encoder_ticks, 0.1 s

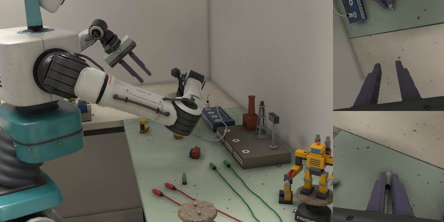R joints 60 23 -65 78 -93 58 -40, 551 44 817, 12 70 -71, 99 -16 0, 12. L joints 52 49 -36 118 -123 87 -70, 549 209 955, 59 -22 -77, -66 41 -63, 31. Torso joints 298. Base. Camera -328 -1183 1348, 54 78 -31, 81 -59 -5
2727,2310,1310,2940,992,2710,1598,12,2640,2601,1638,3392,646,3037,1247,31,298,0,0,2048

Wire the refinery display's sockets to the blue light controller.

2735,2316,1313,2949,996,2718,1606,0,2641,2601,1638,3392,646,3037,1247,31,298,0,0,2048
